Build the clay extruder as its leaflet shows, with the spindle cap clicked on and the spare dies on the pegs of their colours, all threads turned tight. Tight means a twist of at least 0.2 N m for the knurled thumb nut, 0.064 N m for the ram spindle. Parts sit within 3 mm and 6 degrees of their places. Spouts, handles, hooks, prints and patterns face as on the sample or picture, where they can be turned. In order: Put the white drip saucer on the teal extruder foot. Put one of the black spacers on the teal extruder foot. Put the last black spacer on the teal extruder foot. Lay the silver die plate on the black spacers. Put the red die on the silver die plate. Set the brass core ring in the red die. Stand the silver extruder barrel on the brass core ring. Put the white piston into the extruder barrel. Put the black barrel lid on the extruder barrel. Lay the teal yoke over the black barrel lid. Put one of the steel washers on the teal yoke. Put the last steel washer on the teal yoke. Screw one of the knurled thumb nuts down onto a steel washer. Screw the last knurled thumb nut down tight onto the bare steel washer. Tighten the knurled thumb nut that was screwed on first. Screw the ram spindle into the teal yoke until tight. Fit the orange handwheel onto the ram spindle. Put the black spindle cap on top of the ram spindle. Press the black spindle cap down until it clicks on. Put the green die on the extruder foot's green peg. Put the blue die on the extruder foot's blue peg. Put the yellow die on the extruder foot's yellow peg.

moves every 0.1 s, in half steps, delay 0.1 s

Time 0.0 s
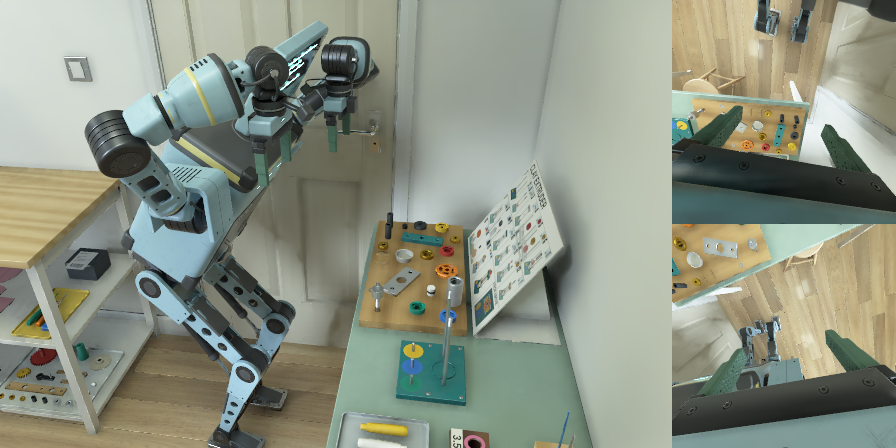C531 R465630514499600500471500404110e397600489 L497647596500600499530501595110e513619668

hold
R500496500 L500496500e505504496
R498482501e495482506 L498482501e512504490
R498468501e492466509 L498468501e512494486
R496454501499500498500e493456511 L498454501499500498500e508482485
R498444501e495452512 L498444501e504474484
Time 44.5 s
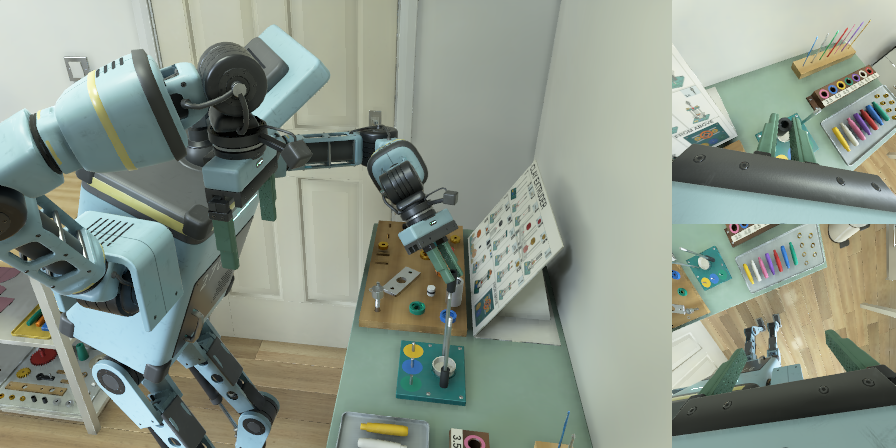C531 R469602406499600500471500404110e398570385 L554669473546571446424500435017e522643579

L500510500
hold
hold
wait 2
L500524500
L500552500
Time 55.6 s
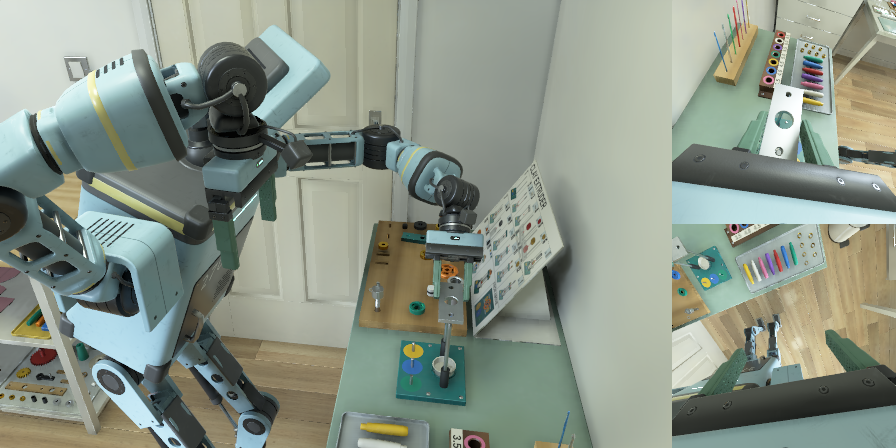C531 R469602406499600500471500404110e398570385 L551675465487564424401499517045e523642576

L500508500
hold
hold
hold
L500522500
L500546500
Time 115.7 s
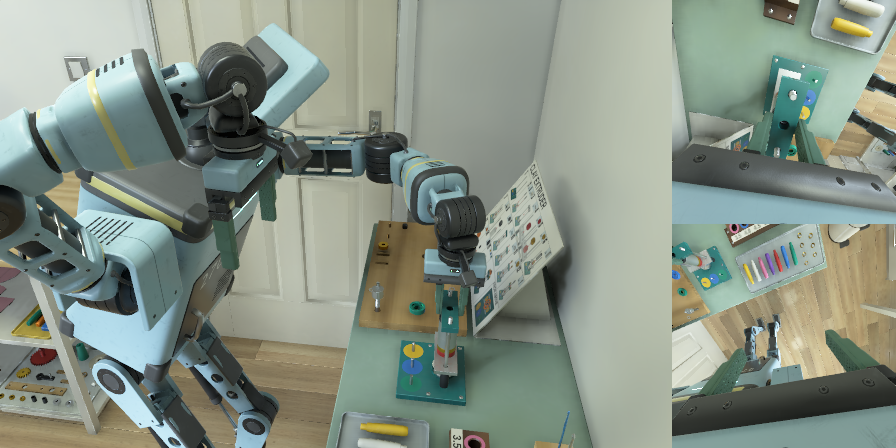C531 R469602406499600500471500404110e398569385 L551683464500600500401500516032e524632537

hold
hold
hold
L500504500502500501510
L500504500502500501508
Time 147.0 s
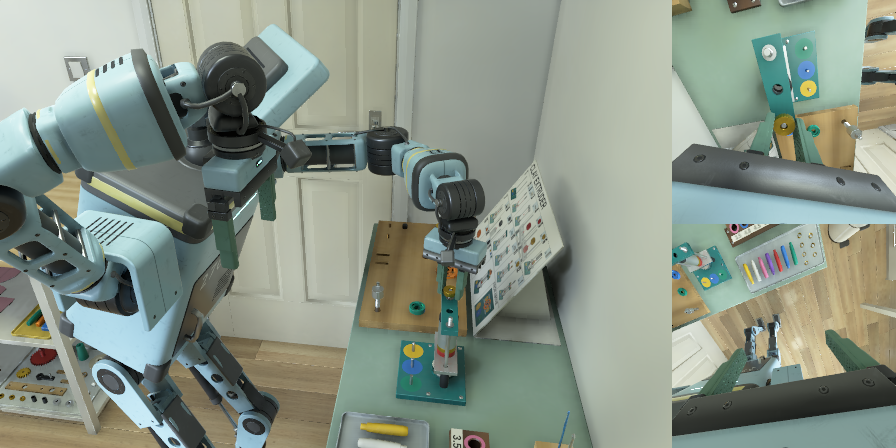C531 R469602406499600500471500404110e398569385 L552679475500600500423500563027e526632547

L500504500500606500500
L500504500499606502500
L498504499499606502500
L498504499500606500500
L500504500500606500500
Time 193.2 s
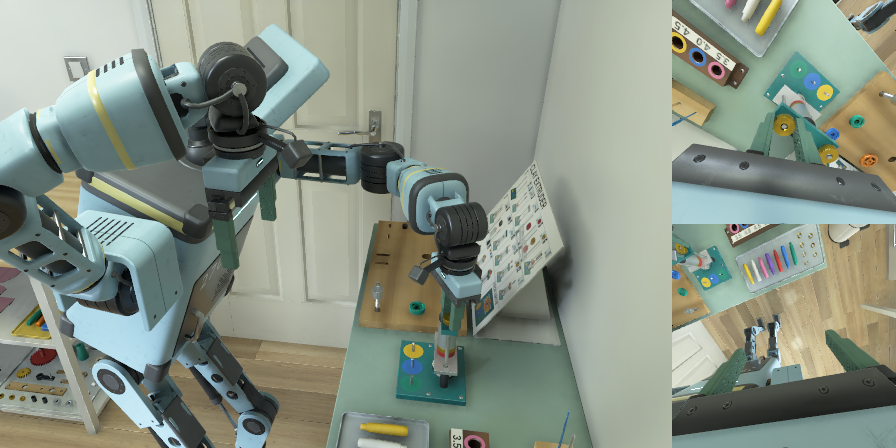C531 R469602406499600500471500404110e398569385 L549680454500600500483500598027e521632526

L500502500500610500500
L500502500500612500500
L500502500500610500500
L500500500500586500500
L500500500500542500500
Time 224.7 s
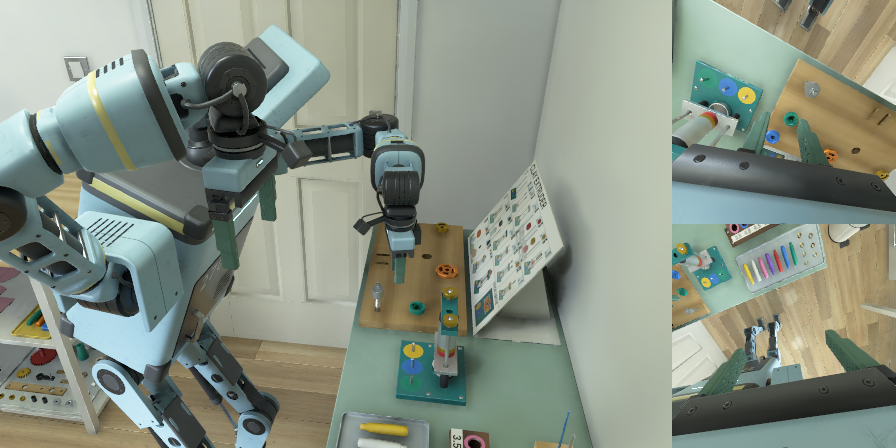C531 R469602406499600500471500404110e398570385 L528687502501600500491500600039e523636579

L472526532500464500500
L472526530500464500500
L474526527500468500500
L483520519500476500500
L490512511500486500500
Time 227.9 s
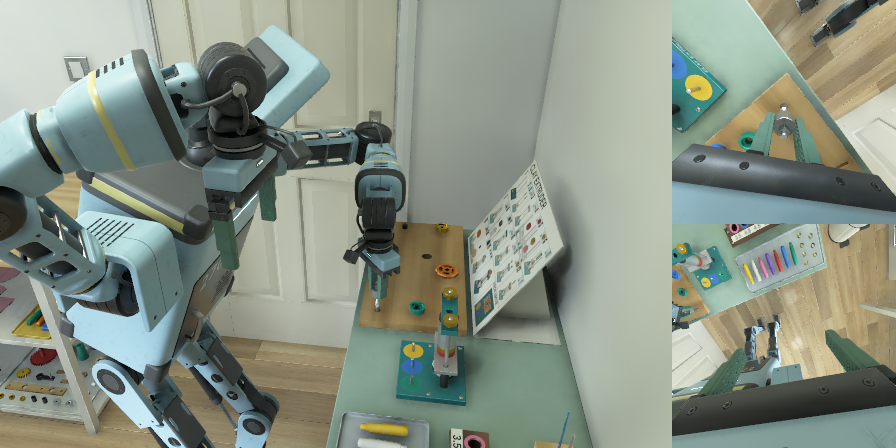C531 R469602406499600500471500404110e398570385 L519706512501600500453500588027e518645589

L518456474500476500500
L525454466500468500500e515474465
L526454463500464500500e516472461
L527452461500464500500
L524452462500464500500
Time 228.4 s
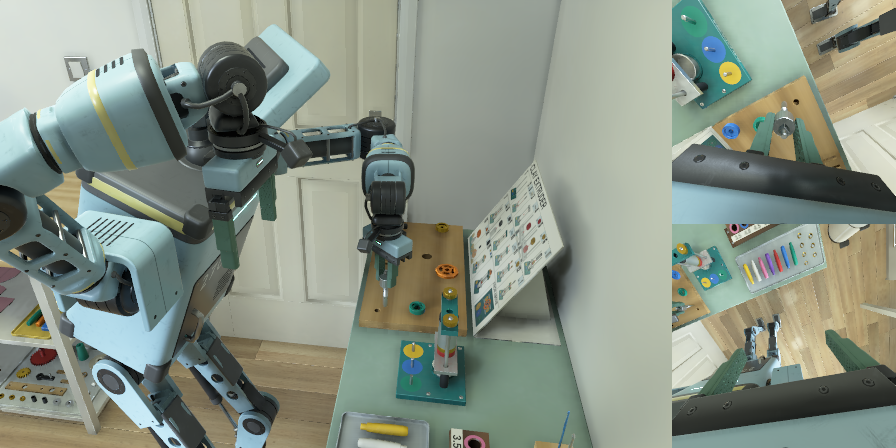C531 R469602406499600500471500404110e398570386 L524693505501600500434500576027e521639582

L527450461500462500500
L527452461500462500500
L527452461500464500500
L526452463499464497500
L526454463499464497500
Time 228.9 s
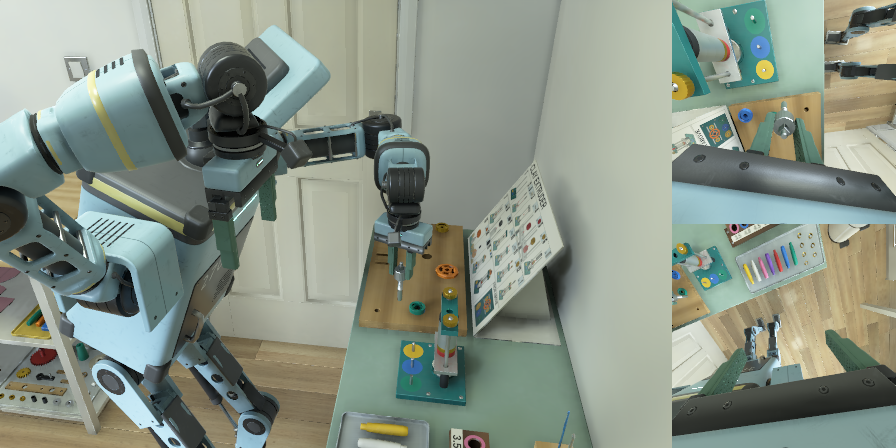C531 R469602406499600500471500404110e398570386 L531680495500600501413499549027e525633571

L527454461500462500500
L527454459500462500500
L527454459500464500500
L527456459500464500500
L527456459500464500500
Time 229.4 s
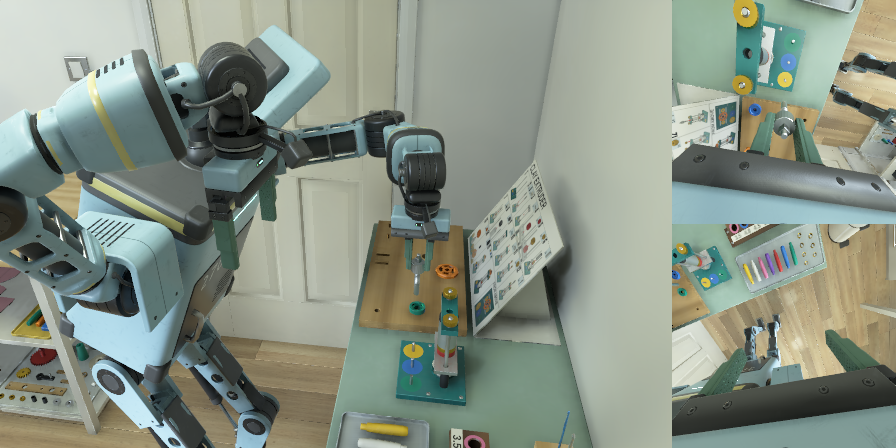C531 R469602406499600500471500404110e398570386 L537669485500600501402500520027e525626559

L530458458501462498500
L531460456501462498500
L531466454500464500500
L532476452498464499500
L528498457498466499500
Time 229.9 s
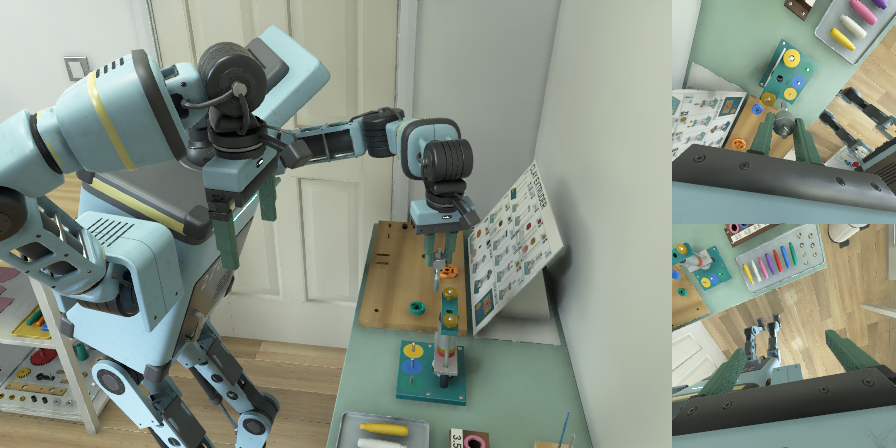C531 R469602406499600500471500404110e398570386 L545658472499600501402499482027e524620544

L523520464501468498500
L516528480501474498500
L507526492500482500500
hold
L499504502
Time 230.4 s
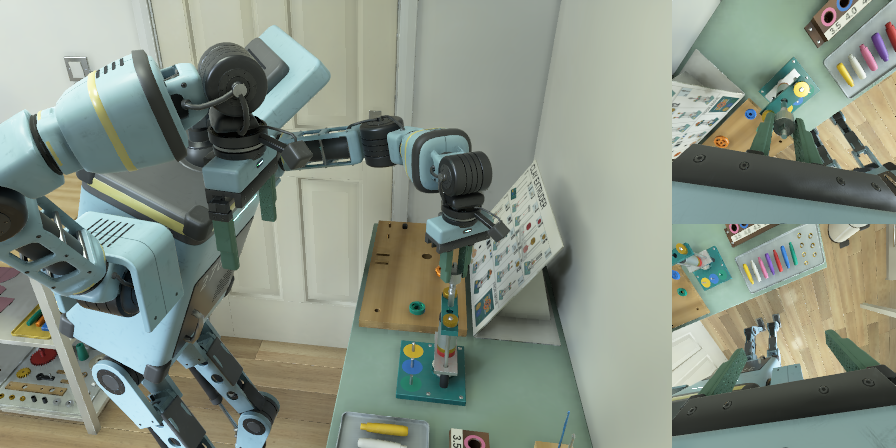C531 R469602406499600500471500404110e398570386 L551661464499600501410500457027e522621535

hold
hold
hold
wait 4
L499504497
L499508497
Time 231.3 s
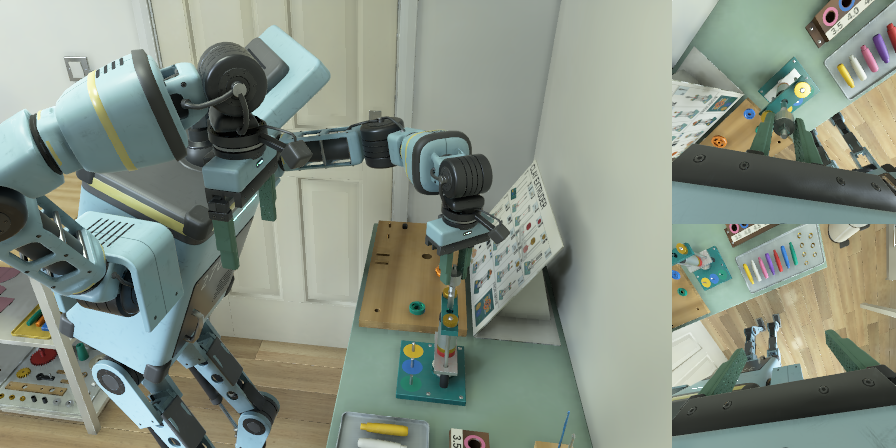C531 R469602406499600500471500404110e398570385 L551662465499600501410499456027e522621535

L500510500
L502510501
L500512500
L500514500
L500516500e500504506
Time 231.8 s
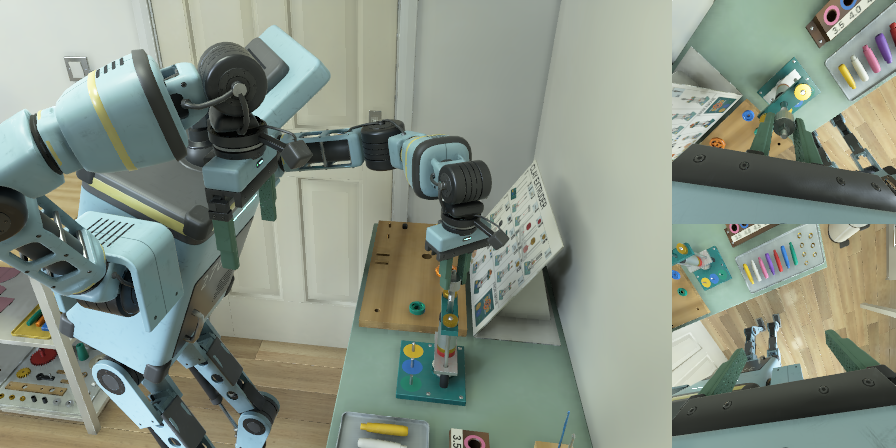C531 R469602406499600500471500404110e398570385 L550665464499600500410499456027e523623535

L500516500e500502506
L500510500
hold
hold
hold
hold
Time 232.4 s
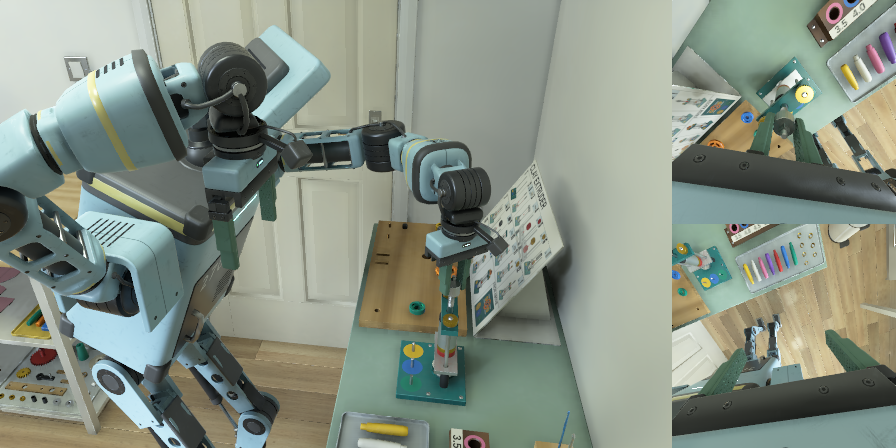C531 R469602406499600500471500404110e398570385 L551668464499600501410499456027e523624535

L500514500
L500530500
L500530500
L500518500
L500508500
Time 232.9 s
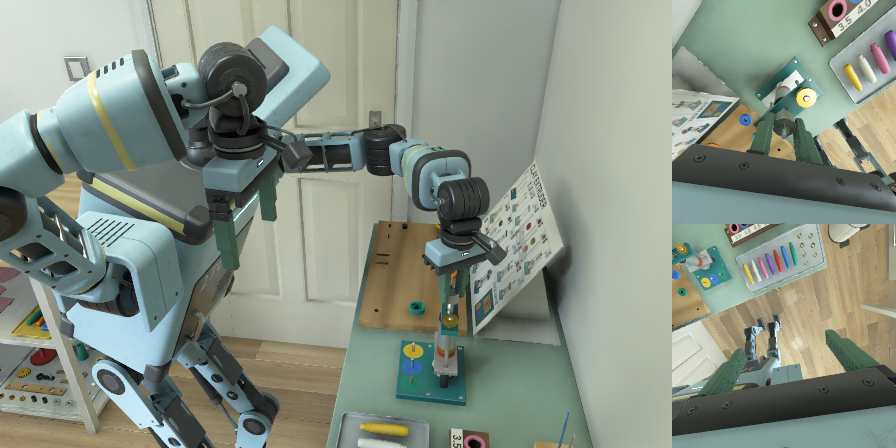C531 R469602406499600500471500404110e398570385 L551673464499600501410499456027e524626536

L500504500
hold
hold
L500502500500542500500
L500502500498584499500
L500504500498602499500
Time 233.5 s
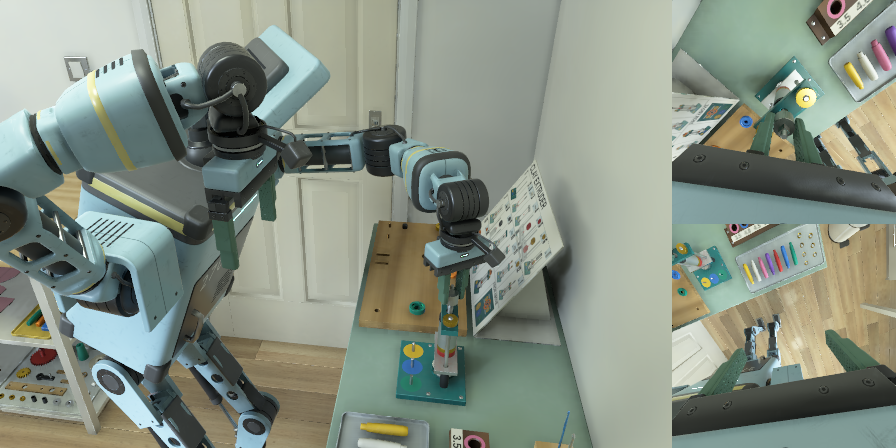C531 R469602406499600500471500404110e398570386 L551674464499600501406499467026e524627536

L500502500500604500500
L500504500500604500500
L500504500500604500500
L500504500499604502500
L500504500499602502500
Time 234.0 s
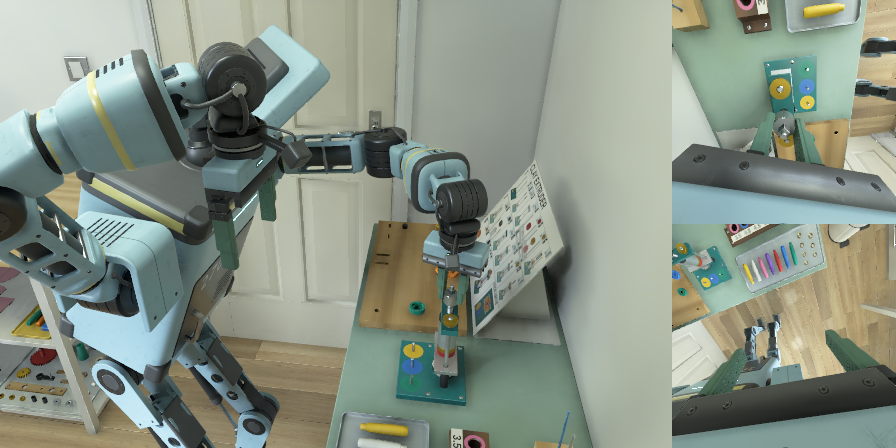C531 R469602406499600500471500404110e398570385 L551674464500600500418500558026e524628536

L500504500500602500500
L500504500500604500500
L500504500500604500500
L500504500500604500500
L500504500500604500500
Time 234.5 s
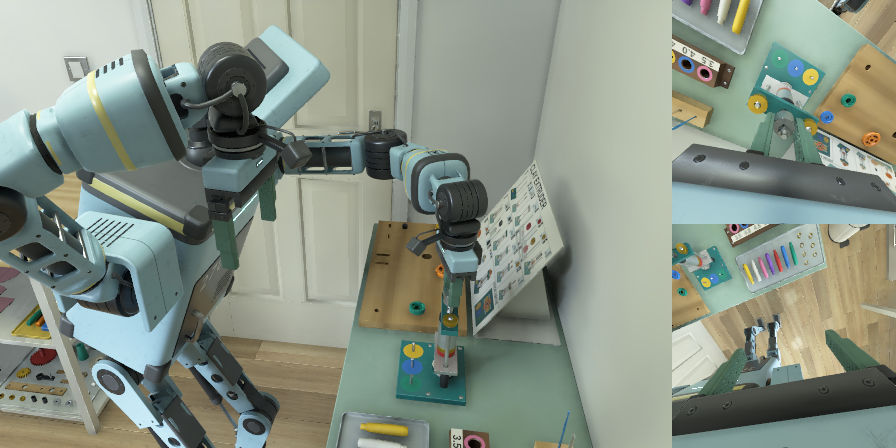C531 R469602406499600500471500404110e398570385 L551674464500600500499500600026e524629536

L500504500499604502500
L500504500499602502500
L500502500500596500500
L500502500500562500500
hold
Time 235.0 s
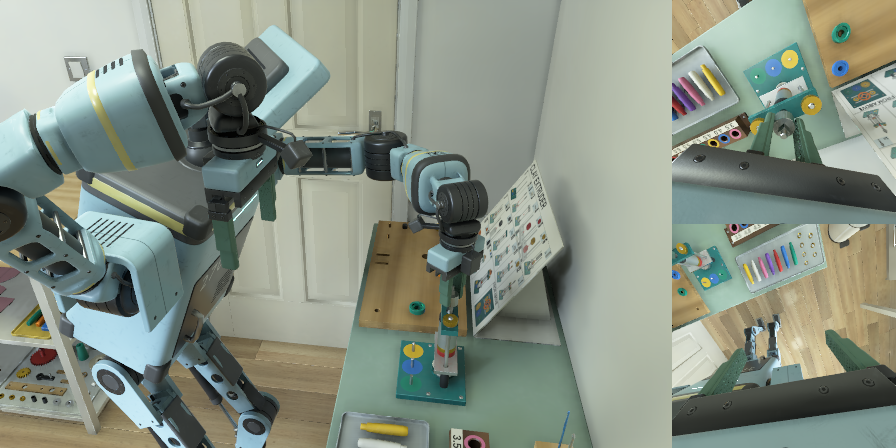C531 R469602406499600500471500404110e398570385 L551674464499600500575500566026e524630536

hold
hold
L500504500500500500510
L500504500500500500507
hold
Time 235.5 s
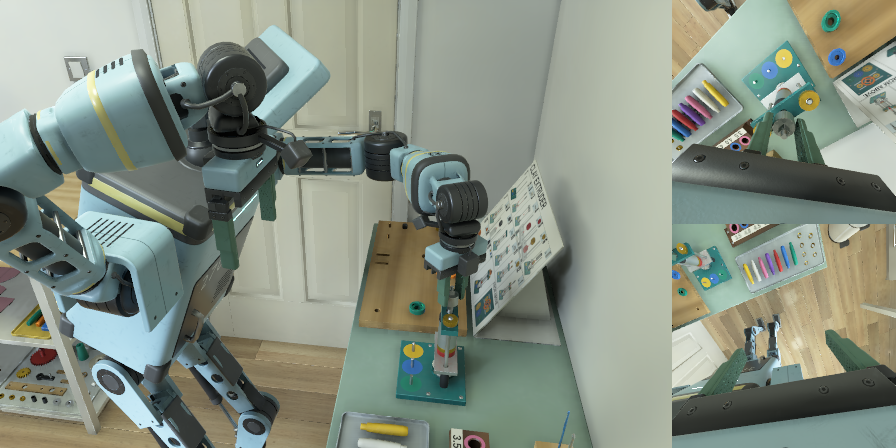C531 R469602406499600500471500404110e398570386 L551674464500600500586500551031e524630536

hold
L500498500500476500500
L500498500500432500500
L500500500500402500500
L500500500500392500500e499492502
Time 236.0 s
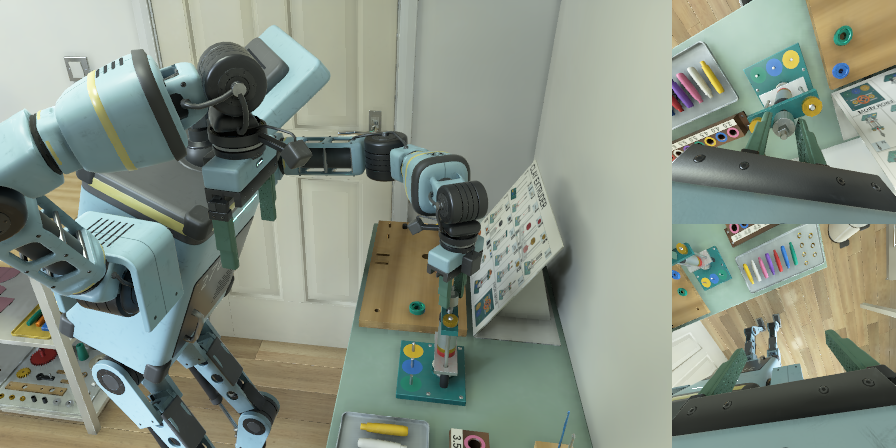C531 R469602406499600500471500404110e398570386 L551675464499600500565500576033e524630536

L500500500500390500500
L500498500500390500500
L500502500500390500500
L502500501500390500500
L500500500502392501500
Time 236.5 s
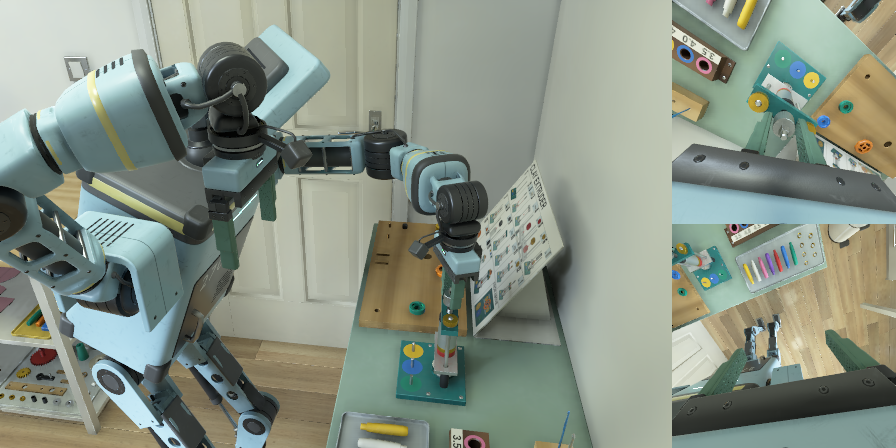C531 R469602406499600500471500404110e398570385 L551675464499600500470500595033e524629536

L500500500502392501500
L500500500501390498500
L500500500501390498500
L500500500500390500500
L500500500500390500500
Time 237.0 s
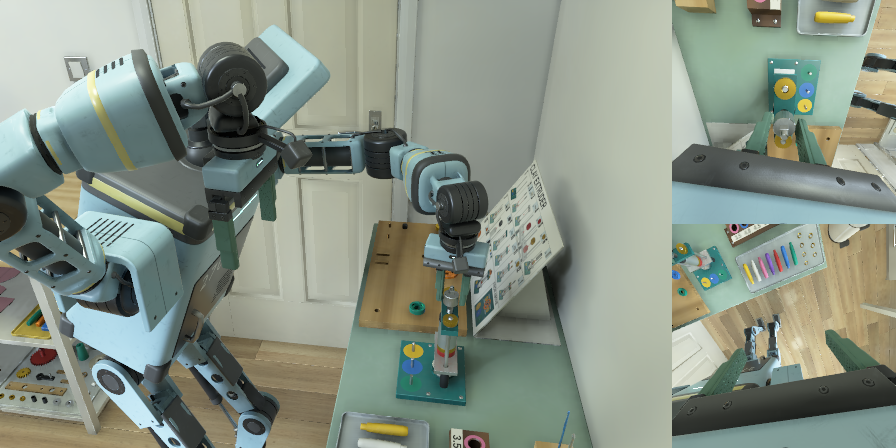C531 R469602406499600500471500404110e398570385 L551675464499600500403499526033e524628536

L500500500501390498500
L500500500501390498500e499488497
L500500500500390500500
L500500500500392500500
L500502500500392500500
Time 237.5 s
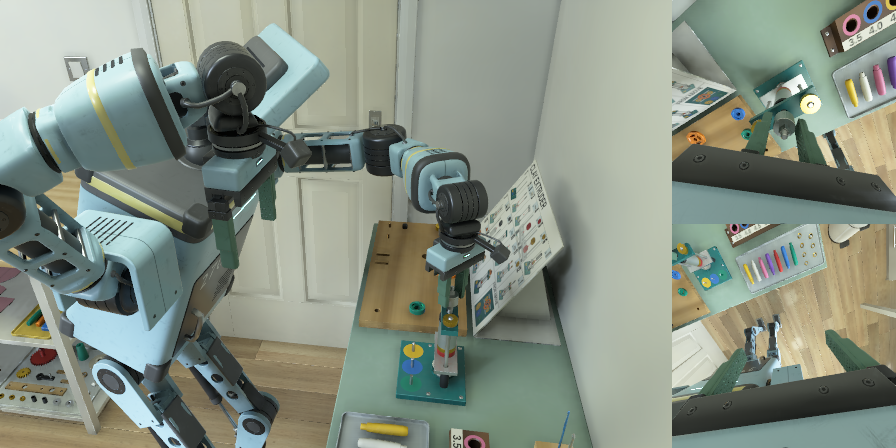C531 R469602406499600500471500404110e398569385 L551675464499600500427500432033e524627536

L500498500500390500500
L500500500500390500500
L500500500502390501500
L500500500502390501500
L500500500501390498500
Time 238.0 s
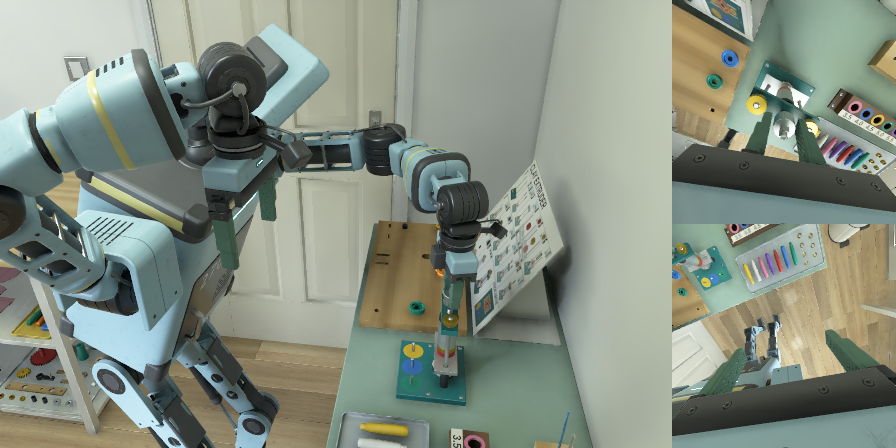C531 R469602406499600500471500404110e398569385 L551675464499600500519501402033e524626536

L500500500501390498500
L500500500500390500500
L500500500500392500500
L500500500500392500500
L500500500500414500500
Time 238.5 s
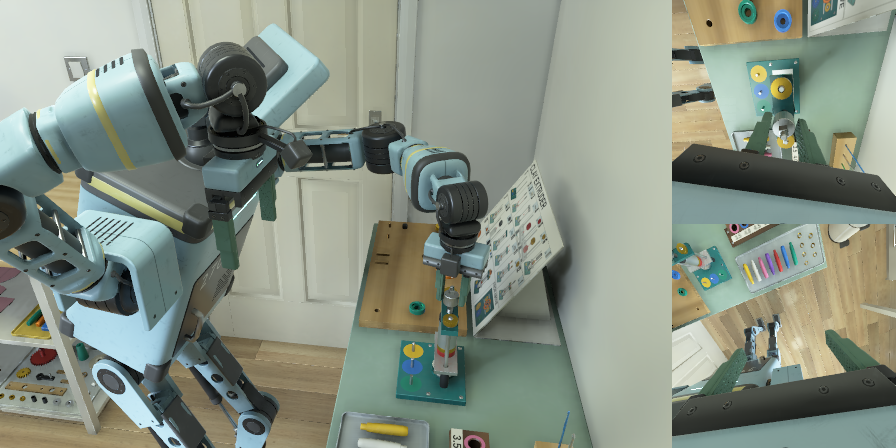C531 R469602406499600500471500404110e398569385 L551675464500600500593500464033e523625536

L500500500500456500500
hold
hold
L500500500500502500467
hold
hold
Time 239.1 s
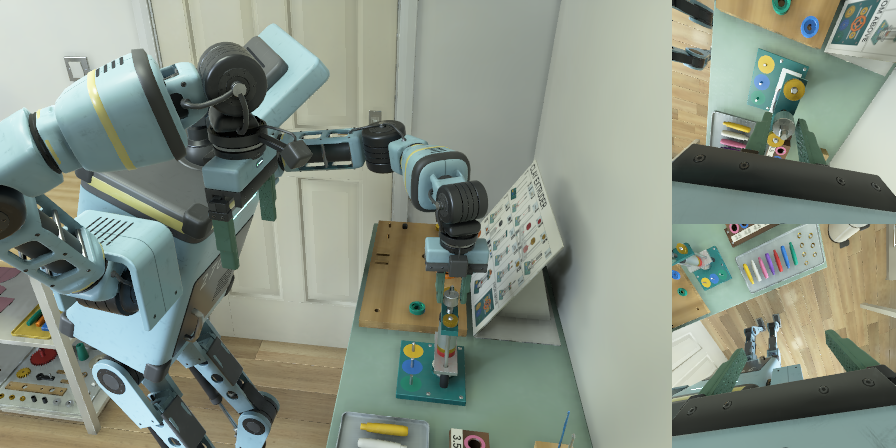C531 R469602406499600500471500404110e398569385 L551675464500600500600500492032e523625537

hold
L500500500500524500500
L500500500500566500500
L500502500500598500500
L500502500500608500500
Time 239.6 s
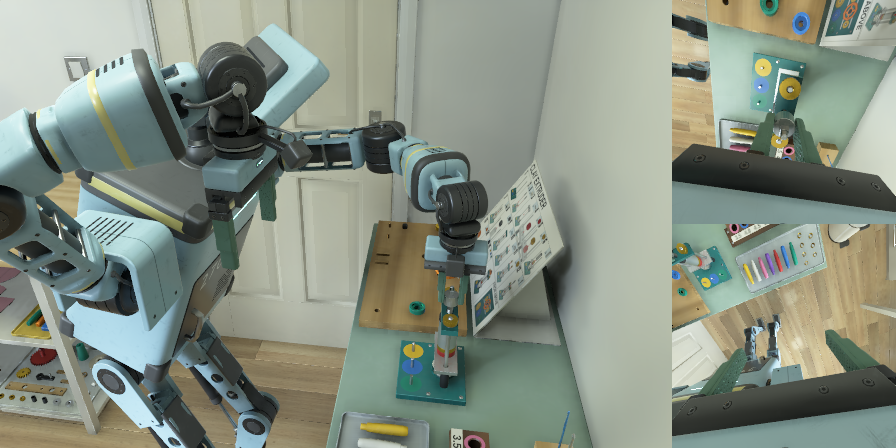C531 R469602406499600500471500404110e398569385 L551675464499600500596501470026e523625536

L500502500500610500500
L500502500500610500500
L500502500500610500500
L500502500499610502500
L500502500499610502500
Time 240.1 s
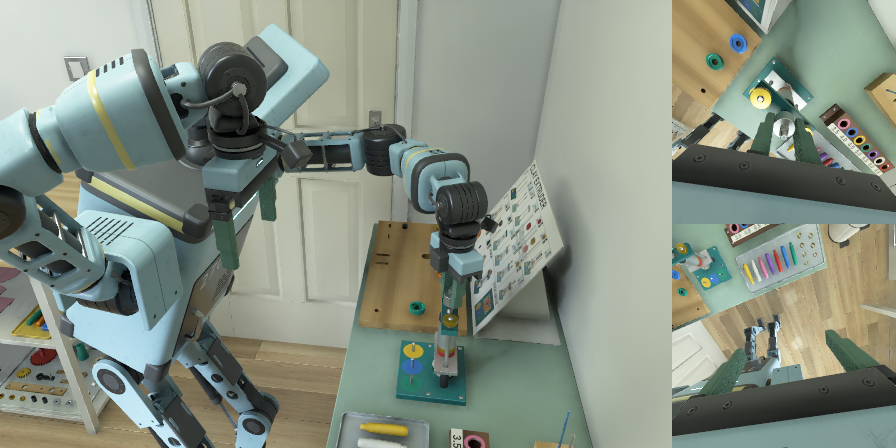C531 R469602406499600500471500404110e398569385 L551675464500600500526500403026e524627536

L500502500500610500500
L500502500499610502500
L500502500499610502500
L500502500500610500500
L500502500499610502500
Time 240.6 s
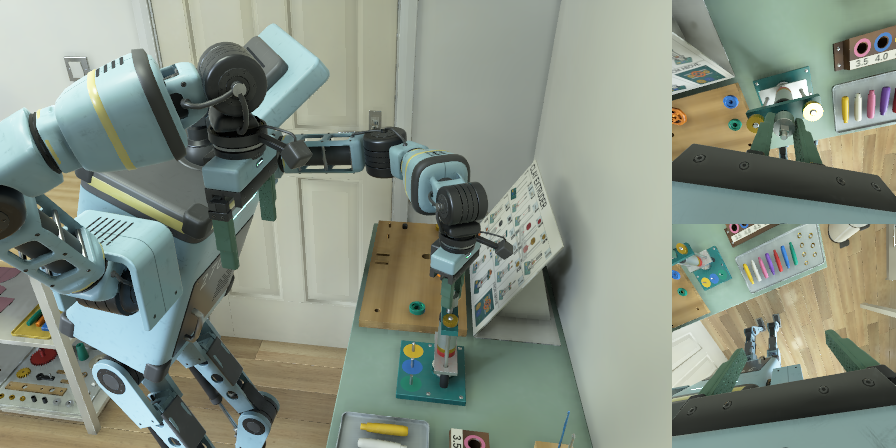C531 R469602406499600500471500404110e398569385 L551675464500600500432500427026e524628536

L500502500499610502500
L500502500499610502500
L500502500499610502500
L500502500499610502500
L500502500499610502500
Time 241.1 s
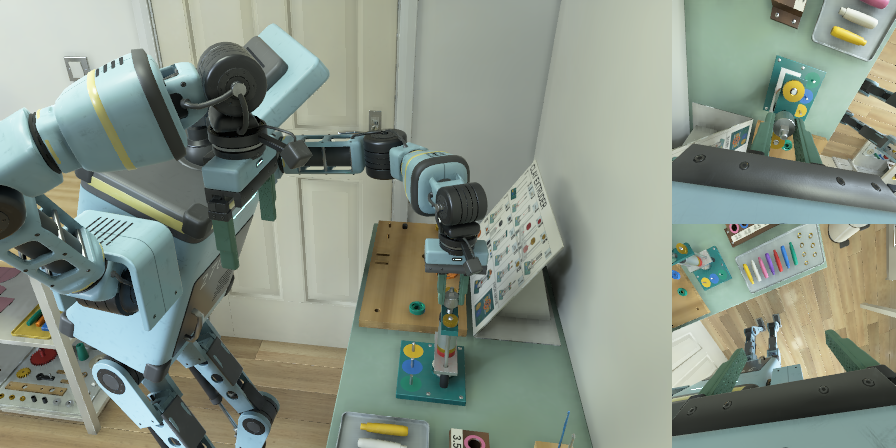C531 R469602406499600500471500404110e398569385 L551675464500600500402500519026e524629536

L500502500499608502500
L500502500499608502500
L500502500499610502500
L500502500501610503500
L500502500501610503500
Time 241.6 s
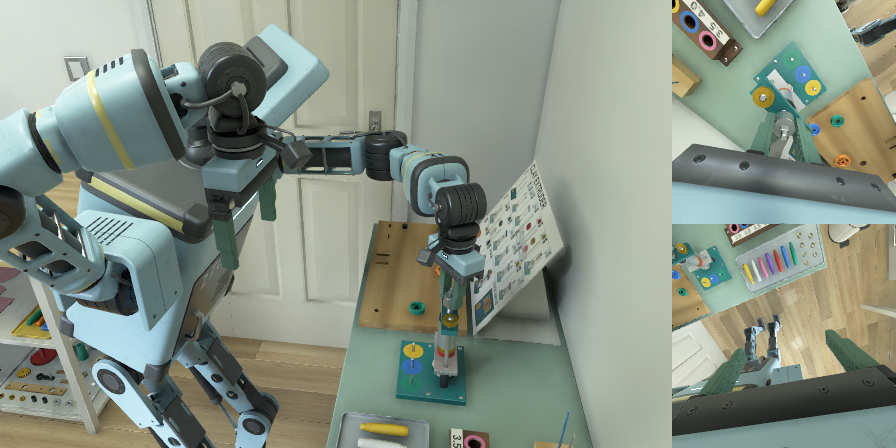C531 R469602406499600500471500404110e398569385 L551676464500600500464500593026e524630536

L500502500501610503500
L500502500499610502500
L500502500499610502500
L500502500500610500500
L500502500500586500500
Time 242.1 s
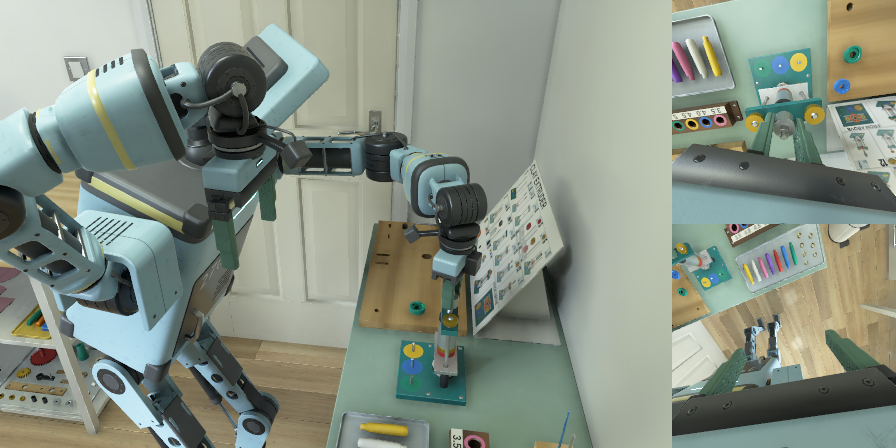C531 R469602406499600500471500404110e398569385 L551676464500600500560500580026e524631536

L500500500501542503500
hold
L500500500500502500500
hold
hold
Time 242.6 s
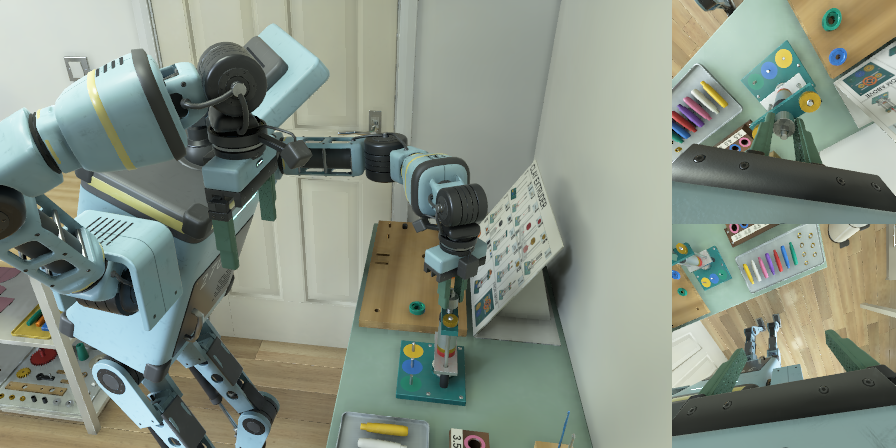C531 R469602406499600500471500404110e398569385 L551676464499600500586500551026e524631536

L500500500500498500510
L500500500500498500507
L500500500500500500500
hold
L500500500500476500500
